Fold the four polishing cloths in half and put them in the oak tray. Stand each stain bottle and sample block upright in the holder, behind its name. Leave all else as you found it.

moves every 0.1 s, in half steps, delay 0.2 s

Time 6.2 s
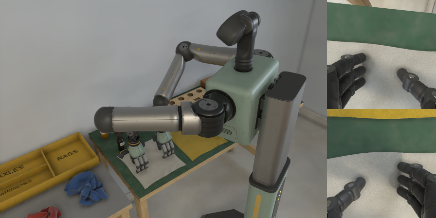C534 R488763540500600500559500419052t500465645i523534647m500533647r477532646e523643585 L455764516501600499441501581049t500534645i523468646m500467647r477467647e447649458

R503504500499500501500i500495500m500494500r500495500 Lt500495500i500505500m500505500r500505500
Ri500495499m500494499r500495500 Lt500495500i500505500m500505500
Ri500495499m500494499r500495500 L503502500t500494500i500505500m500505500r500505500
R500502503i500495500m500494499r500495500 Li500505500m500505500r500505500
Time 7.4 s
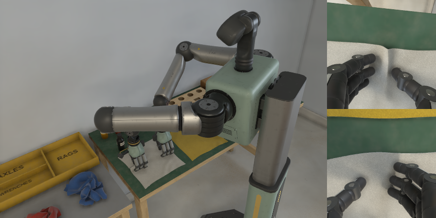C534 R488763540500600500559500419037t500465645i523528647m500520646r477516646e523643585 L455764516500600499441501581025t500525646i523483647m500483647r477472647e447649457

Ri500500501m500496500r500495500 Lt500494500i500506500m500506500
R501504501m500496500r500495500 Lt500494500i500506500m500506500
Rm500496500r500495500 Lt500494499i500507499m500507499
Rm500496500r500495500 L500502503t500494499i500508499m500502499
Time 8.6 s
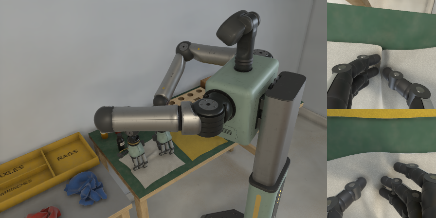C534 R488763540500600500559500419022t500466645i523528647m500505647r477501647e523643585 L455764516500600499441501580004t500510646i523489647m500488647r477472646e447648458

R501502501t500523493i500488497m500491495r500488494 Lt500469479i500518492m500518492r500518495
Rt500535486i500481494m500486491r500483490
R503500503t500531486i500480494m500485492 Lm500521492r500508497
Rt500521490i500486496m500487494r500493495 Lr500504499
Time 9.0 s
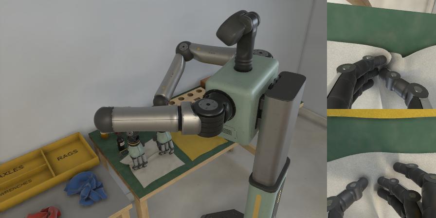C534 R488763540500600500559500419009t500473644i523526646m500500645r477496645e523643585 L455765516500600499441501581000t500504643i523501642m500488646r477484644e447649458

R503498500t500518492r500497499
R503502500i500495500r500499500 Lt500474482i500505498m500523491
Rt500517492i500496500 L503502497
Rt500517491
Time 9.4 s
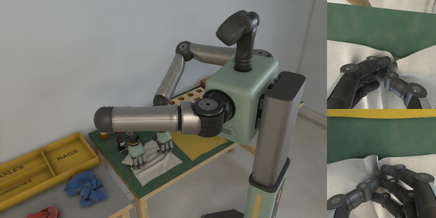C534 R488763540500600500559500419000t500489639i523506641m500500645r477485638e523643585 L455764516500600499441501581000t500502642i523505641m500487647r477491641e447649458

Rt500492505i500508505m500500501r500516508 Lm500524491
Rt500495505i500505505 Lt500474481i500505497
Rr500513507
Rt500500502i500499502
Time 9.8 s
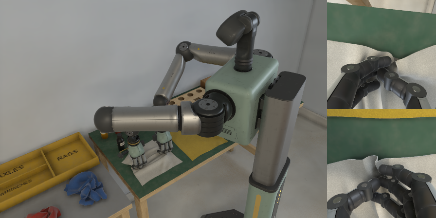C534 R488764540500600500559500419000t500488641i523506642m500500646r477487640e523643585 L455764516500600499441501581000t500502643i523506641m500487647r477492641e447649458

Rt500503501i500497501
R503502497t500504501i500497501 Lr500502500
Rt500505500i500496500 Li500500501
R503502500t500506500i500495500
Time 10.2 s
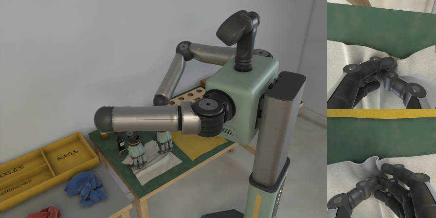C534 R488763541500600500559500419000t500485645i523508646m500501647r477492642e523643586 L455764516500600499441501581000t500501642i523510638m500486647r477492641e447649458

Rt500507499i500495500
Rt500507499i500499500 Lt500474481
Rt500507499i500500499 Li500501499
R501502501t500508499
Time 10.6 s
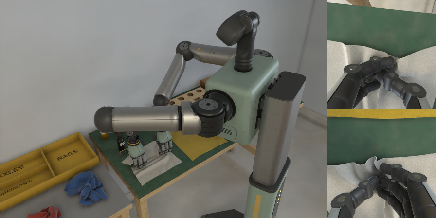C534 R488763540500600499559500419000t500488646i523506647m500502647r477499646e523643585 L455764516500600499441501581000t500501642i523510639m500486647r477492642e447649458

hold
Rt500508498
Rt500518491i500492497m500489495r500493496
R504502499t500529482i500485493m500482491r500486492
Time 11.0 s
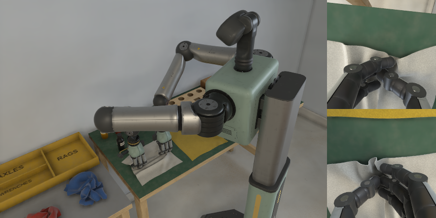C534 R488763540500600500559500419000t500490647i523507647m500504648r477500647e523643585 L455764516501600499441501581000t500501642i523510639m500486647r477492642e447649458

Rt500534475i500482491m500478488r500483490
Rt500532477r500489494
Rt500529479i500494497
Rr500499500
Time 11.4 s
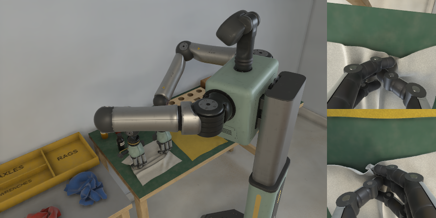C534 R488763540500600500559500419000t500496644i523495641m500507649r477488640e523643585 L455764516500600499441501581000t500501642i523511639m500486647r477492642e447649458

Rt500526481m500473487
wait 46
R504500499 L504498496
R504494499 L504494496
R504488499 L504486499m500525490
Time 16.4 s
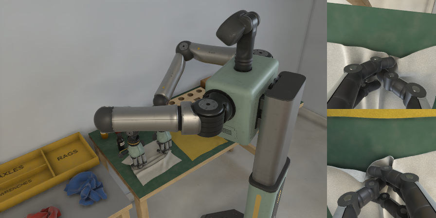C534 R488763541500600500559500419000t500499643i523489638m500509649r477484638e523643585 L455764516500600499441501581000t500501642i523511639m500486647r477492642e447649458

R503482500 L503480500m500526490
R504480501t500522483 L501478501
R504480501 L501478501
R501480501t500521484i500499500 L503478500503500500500
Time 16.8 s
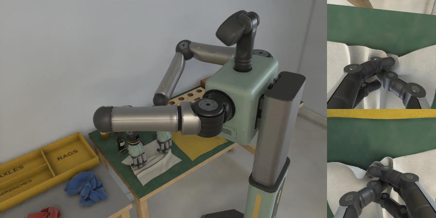C534 R488761540500600500559500419000t500504641i523489638m500511650r477484638e523642586 L455762516501600499441501581000t500501642i523511639m500486647r477493642e447647457

R500480500t500522484m500469485 L503480500
R501480499 L503480500
R503482500501500499500i500499500 L503480500
R504486501t500490503i500516508m500491496r500520509 L501484501
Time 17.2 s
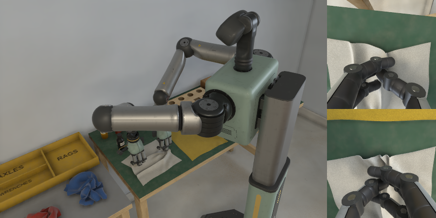C534 R488757540500600500559500419000t500504642i523488638m500512651r477484638e524639587 L455758516501600500441500581000t500500642i523511638m500486647r477493642e447645454

R503492500m500492496 L501490501
R501496501t500490502m500493496
hold
R503498500 L503498500
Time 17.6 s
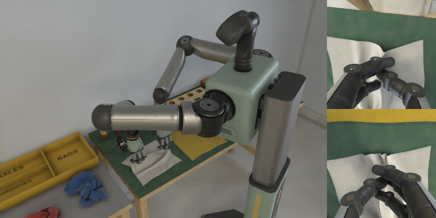C534 R488754540501600500559500419000t500499643i523498644m500511650r477497644e524637587 L455755516501600500441500581000t500500642i523511638m500486647r477493642e447643454

Rr500501500
Rt500503498i500499500m500496498r500499499
Rt500520489i500490496m500486494r500490495
Rt500526484i500486493m500483492r500487493 L503498500
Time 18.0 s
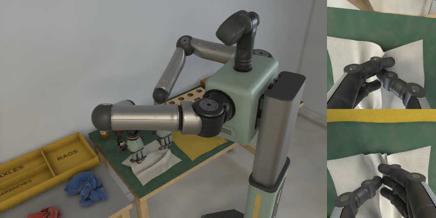C534 R488754540501600500559500419000t500493645i523504646m500508648r477504647e524637587 L455755516501600500441501581000t500500642i523511638m500486647r477493642e447643454

R503496500t500518490i500492496m500486494r500492496 L503494500
R503492500t500505497i500502501m500490496r500502501 L503490500
R501486501t500497500i500508504m500493497r500508504 L503486500
R501480501t500494501i500509504m500495498r500509504 L503482500
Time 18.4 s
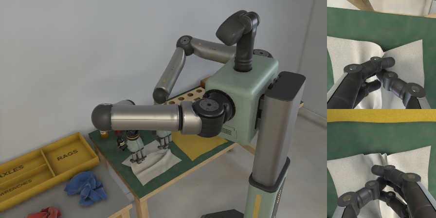C534 R488753540501600500559500419000t500500642i523493641m500510648r477493641e524637587 L455754516501600500441501581000t500500642i523511638m500485647r477493642e447643454

R503478500t500497500m500495498 L503478500
R503478500499498501500i500503501 L503478500
R503478500m500496499 L503478500500500503500
R501478501t500501500e503482500 L503476503
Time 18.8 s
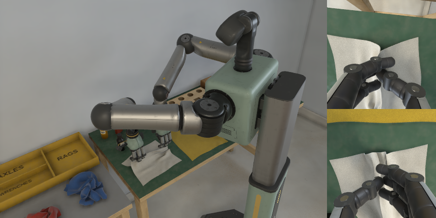C534 R488750540500600500559500419000t500494643i523501645m500509648r477501645e525634587 L455751516501600500441500581000t500500642i523511638m500485647r477493642e447641453

R501480501 L504478501
R503482500 L503482500
R503486500 L503486500
R501490501 L501488501
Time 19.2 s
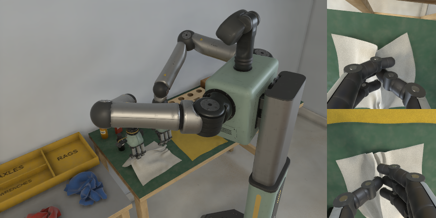C534 R488745540500600500560500420000t500494643i523502646m500508648r477502646e526630588 L455746516499600500441499581000t500500642i523511638m500485647r477493642e447638452

R504494501
hold
hold
hold
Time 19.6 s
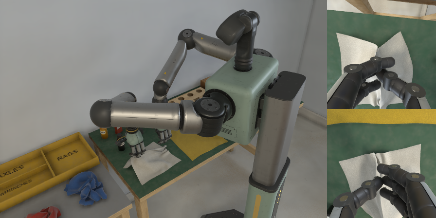C534 R488743540500600500560500420000t500494643i523502646m500508648r477502646e526629588 L455744516500600500441500581000t500500642i523511638m500485647r477493642e447637451

L503502500
Rt500502499 L503506500
Rm500496498 L501512501
L503516503
Rt500502500m500496499 L503520503
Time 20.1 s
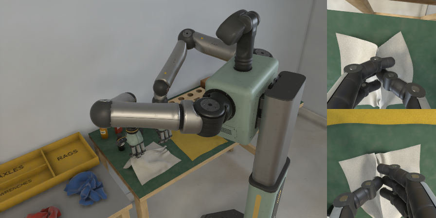C534 R488743540500600500560500420000t500494643i523502646m500508648r477502646e526629588 L455745516500600500441500581000t500500642i523511638m500485647r477493642e447638452

Rm500496499 L501520501
L501520501t500474482e500510511
L501520501e500510511
L501518501500500500500t500474481e500510511
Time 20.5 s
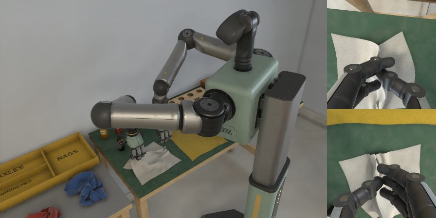C534 R488743540500600500560500420000t500494644i523502646m500508648r477502646e526629588 L455750516500600500441500581000t500500642i523511638m500485647r477493642e447641453

L503516503i500501500m500527489r500501499
L501512501m500528489
L503506500
L503502500r500501500
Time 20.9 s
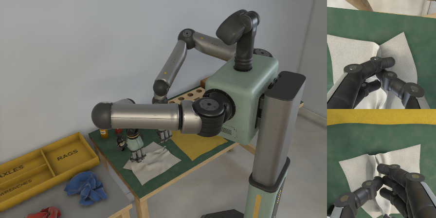C534 R488743540500600500560500420000t500494644i523502646m500508648r477502646e526629588 L455754517500600500441500581000t500500643i523511638m500485648r477493641e447642455

hold
hold
hold
Lt500480487i500495503m500524492r500496503
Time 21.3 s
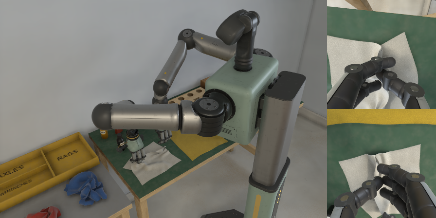C534 R488743540500600500560500420000t500494644i523502646m500508648r477502646e526629588 L455755517500600500441500581000t500500643i523511638m500485648r477495641e447643455

Lt500500502i500469513m500505501r500477509
Lt500535510i500433513m500475505r500436506
Lt500563506i500405495m500455502r500415490
Lt500568500i500416480m500446496r500429480
Lt500545496m500461493
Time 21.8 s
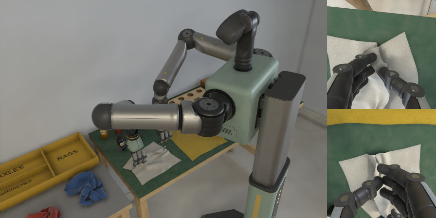C534 R488743540500600500560500420000t500494644i523502646m500508648r477502646e526629588 L455755517500600500441500581021t500513649i523468654m500474652r477455652e447643455

Lt500526493r500485489
Lt500515495i500492493r500492493
Lt500509497
Lt500506498i500496496r500496496
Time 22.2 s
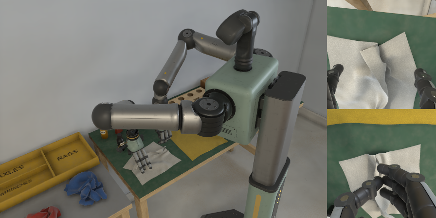C534 R488743540500600500560500420000t500494644i523502646m500508648r477502646e526629588 L455755517500600500441500581122t500568648i523401633m500428647r477403634e447643455

Rt500498501i500505502m500499500r500505503 Lr500496496
Rt500483506i500528508m500517505r500528508 Li500497498r500497498
Rt500455508i500565503m500532506r500564503 Lr500498498
Rt500444504i500581489m500550502r500581489 Li500496497r500496496
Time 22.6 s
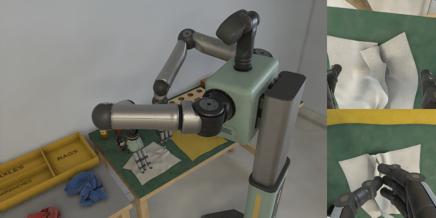C534 R488743540500600500560500420000t500493644i523505647m500509649r477505647e526629588 L455755517500600500441500581126t500575645i523401632m500426646r477401633e447643455

Rt500448497i500571477m500550495r500572477 Li500498498r500498498
Rt500465494m500536493 Lr500498498
Rt500478493m500520494 Li500499499
Ri500508494
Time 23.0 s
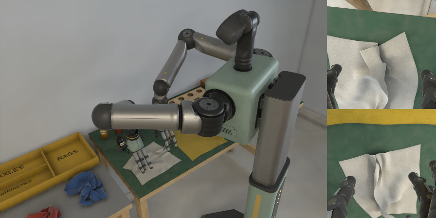C534 R488743540500600500560500420104t500440650i523589639m500561652r477590639e526629588 L455755517500600500441500581126t500576645i523398630m500426646r477398630e447643455

Ri500504497r500503497
R501500501t500501499m500497499 Lt500496500i500498498m500504500
R501502501t500506499i500501499m500493499r500502498 L501498499t500493500m500507500
R501504501t500509499m500491499 L501498496t500490500m500510500
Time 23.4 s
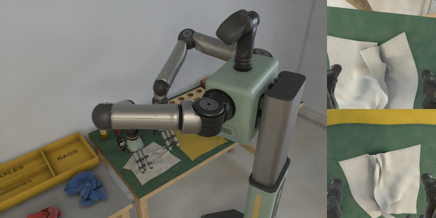C534 R488743540500600500560500420126t500425645i523602630m500574647r477601631e526629588 L455755517500600500441500581126t500576645i523399630m500426646r477397629e447643455

R501506501t500510499m500491499 L501498496t500490500m500510500
R503508500t500510500m500490500 L501498496t500491500m500511500
R503508500t500508500m500489500 L501498493499500499500t500492500m500511500
R501508501t500507500m500489500 L501498493t500494499m500511500
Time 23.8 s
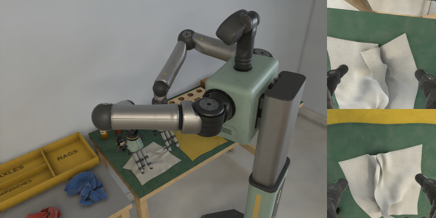C534 R488745541500600500560500420109t500435645i523602629m500562647r477600631e526630588 L454755516500600500441500581108t500564646i523400631m500439647r477397629e447643454

R501508501t500506500m500489500 L500498494t500494499m500511500
R501508501t500506500m500489500 L501498496t500493499m500511500
R501508501t500507500m500488500 L501498493t500492500m500512500
R501510501t500508500m500490500 L501498493t500492500m500510500
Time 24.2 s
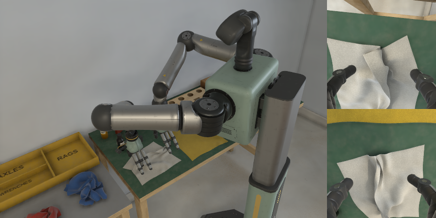C534 R488747541500600500560500420088t500443645i523603629m500549647r477600631e526631588 L454755515501600500441501581087t500557645i523400631m500452647r477397629e447643453

R501508501t500509500m500495500 L500498494t500491500m500505500
R501508501t500509500m500497500 L500498494t500491500m500504500
R501508501t500509500m500498500 L501496496t500491500
R501510501t500509500 L501496496t500491500
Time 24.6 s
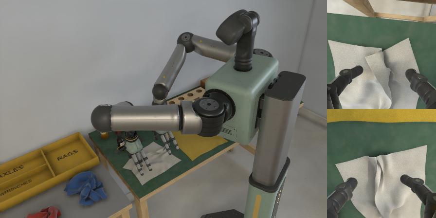C534 R487749541500600499560500420070t500451645i523603629m500539647r477600631e525633588 L454755513501600500441501581069t500548645i523400631m500462647r477397629e447643452

R501508501500502500500t500505500i500498502m500486498r500501499 L500498494t500498500i500498498m500508499r500501501
R501508501t500500499i500500501m500499500r500502498 L501498493t500487498i500501500m500524494r500504503
R501508501500500500500t500501499 L503498494t500498500i500498498m500499500r500499500
R501508501t500502500r500504497 L501498496t500498500i500496496r500499499
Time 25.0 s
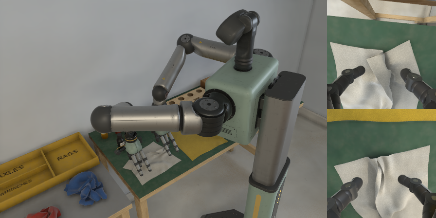C534 R487751541500600500559499419055t500460645i523602630m500532646r477600631e525635588 L453755512501600500441501581056t500541645i523400631m500468646r477398629e447643451

R501508501m500503500 L500498494i500496496
R501506501i500502498r500502498 L500498494i500496496
R501504501t500501500i500502498
R503502500 Li500496496
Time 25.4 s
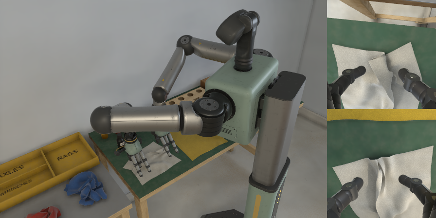C534 R487754542500600499559499419058t500461645i523601631m500536647r477602629e524636587 L453755511501600500441501581054t500537645i523401633m500466647r477398629e447643449

L503498500
hold
hold
Li500496496
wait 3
R501502501 L503500500i500496496
R503508500 L503506500
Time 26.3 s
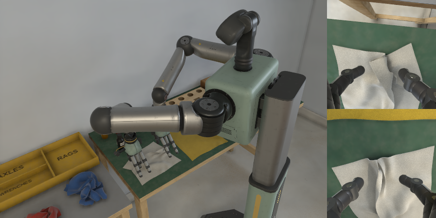C534 R487754542500600499559499419058t500461645i523601631m500537646r477602629e524637587 L453755511501600500441501581055t500537645i523402633m500465647r477398629e447643449

R503514500 L503514500
R503518500 L503518500499500499500
R503522500 L503522500i500496496
R503524500 L503522500
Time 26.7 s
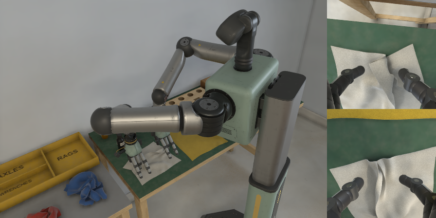C534 R486757542500600499559499419058t500461645i523601631m500537646r477602629e524639587 L453758510501600499441501581055t500537645i523403634m500465647r477398629e447644449

R503522500 L503522500
R503520500 L503520500
R503518500 L503516500i500496497
R503512500 L503512500
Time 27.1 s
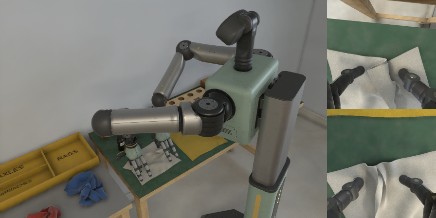C534 R486762542500600500559499419058t500461645i523601631m500537646r477602629e523642586 L453763510501600499441502581055t500537645i523403634m500465647r477398629e447647451

R503508500 L503508500499500501500
R503506500 Li500496496
R503504500 L503504500t500501500
R501502501499500499500 Li500496497
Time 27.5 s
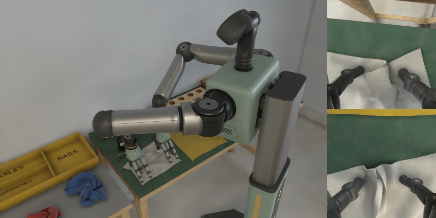C534 R487764541500600500559500419058t500461645i523601631m500537646r477602629e523644586 L453764510500600499441501581055t500537645i523400632m500464646r477398629e447648452

L503502500i500498498
R503502500m500500501 Li500496497
Rm500500501 Lt500502501i500498498
R503500500 L503500500i500499499
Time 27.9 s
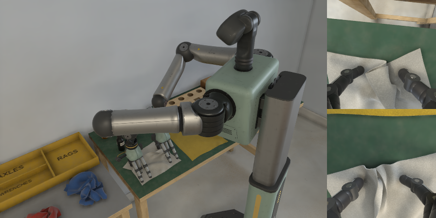C534 R486764542501600499559499419058t500462645i523601631m500537646r477602629e523644586 L453764511501600499441501581055t500537644i523399630m500464646r477398629e447648452

hold
Li500498498
hold
Lt500503500
hold
Rt500496500m500504500 Lt500506500m500497500
Rt500492500m500509500 L503502500500500500500t500511500m500493500
Rt500487500m500514500 Lt500516500m500488500
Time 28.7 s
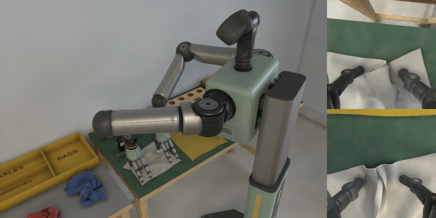C534 R487763542501600499559499419058t500461645i523601631m500537647r477602629e523644586 L453764510501600499441501581055t500537645i523399631m500464646r477398629e447648452

R504502499t500483500m500519500 L501500501t500521500m500484500
Rt500480499m500522499 Lt500523498m500480499
Rt500478498m500525497 L501502501t500523497m500478498
Rt500477497m500524496 Lt500521496m500478497
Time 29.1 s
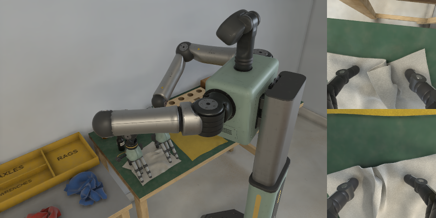C534 R486763541501600499559499419080t500450645i523601631m500547647r477602629e523644586 L453764511501600499441501581081t500551645i523399631m500453647r477398629e447648452

Rt500475495m500510499 L500500500t500520496m500480497
Rt500480494m500502501 L499500501t500516496m500493500
Rt500486496m500499502 Lt500508500m500499502
R503500500t500500501m500499502 L503500503t500499504m500499503
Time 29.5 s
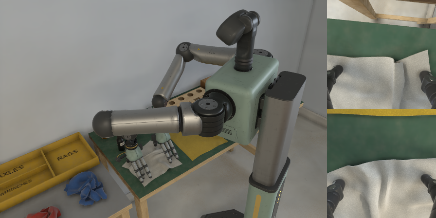C534 R487764541501600499559499419126t500426643i523601631m500572645r477602629e523645586 L453765511501600499441501581126t500575642i523399631m500427644r477398629e447649452

R504500499t500507504
R504502499t500509505 L503502500m500499501
L503504500t500496502
Rt500507503 Lt500496502
